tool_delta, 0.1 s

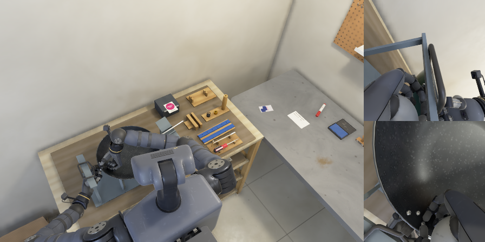R -361 1298 723, -67 49 -55, 41 87 28, 2, tips 17 34 106, 18 57 108, 7 44 65, -9 41 58, -22 40 52. L -366 1302 724, 78 -38 50, 43 -25 -87, 0, tips 18 -37 106, 19 -54 108, 7 -44 66, -10 -42 58, -22 -41 53. Base. Camera 1478, 1 78 62, 100 -2 0

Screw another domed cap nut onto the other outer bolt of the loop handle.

R500501499500502455502t500499500i499503500m500500503r500499502l501500502 L500500501500500500501t501496498i500503499m500500500r500500500l500500500 B500500500
